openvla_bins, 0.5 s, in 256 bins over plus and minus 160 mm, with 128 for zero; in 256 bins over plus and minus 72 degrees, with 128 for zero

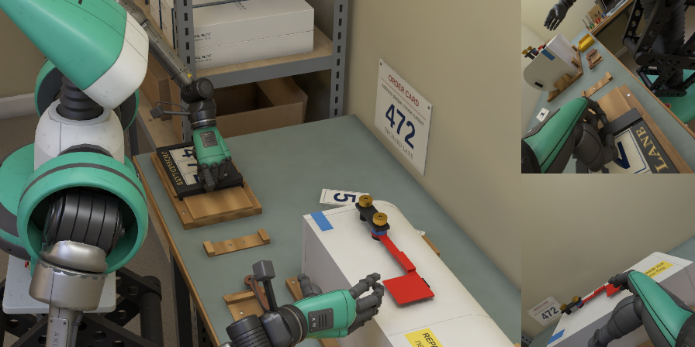R 125 172 1388, 20 -28 94, 98 1 -20, 96, tips 15 -12 123, 21 106 124, 4 106 125, -13 107 122, -28 104 102. L -126 31 1998, -2 83 56, -35 -53 77, 9, tips 17 -30 107, 18 -63 108, 6 -45 62, -10 -43 56, -22 -42 51. Base. Camera 1157, -1 -84 -55

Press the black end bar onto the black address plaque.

128 128 128 128 128 128 255 128 128 128 128 128 128 128 128 128 128 128 128 128 128 128 128 131 128 128 128 128 0 129 122 123 130 133 123 128 128 129 128 128 128 128 128 128 128 128 128
